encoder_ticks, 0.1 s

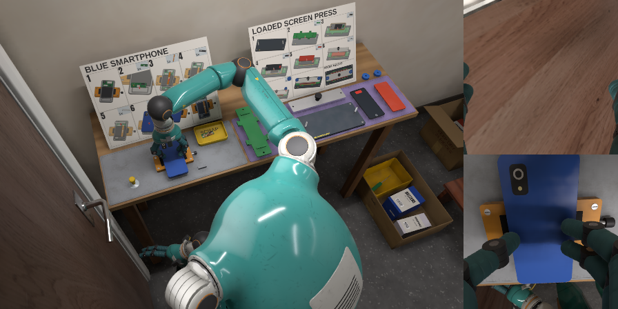R joints 121 54 -67 108 -81 97 24, 467 -63 851, 0 -1 -100, -51 -86 1, 39, tips 0 -29 145, 12 27 147, -12 27 147. L joints 7 2 -35 132 -59 -96 35, 313 204 593, 47 53 -71, -80 -8 -59, 126, tips 0 75 145, 12 -74 147, -12 -74 147. Torso joints 303. Base. Camera -115 340 1903, 34 -42 -84, -77 -63 1
3427,2658,1281,3279,1129,3154,2317,39,0,-29,145,12,27,147,-12,27,147,2131,2067,1644,3548,1376,958,2444,126,0,75,145,12,-74,147,-12,-74,147,303,0,0,2048

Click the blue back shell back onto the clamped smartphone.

3423,2658,1279,3282,1125,3151,2318,40,0,-29,145,12,27,147,-12,27,147,2131,2067,1644,3548,1376,958,2444,126,0,75,145,12,-74,147,-12,-74,147,303,0,0,2048
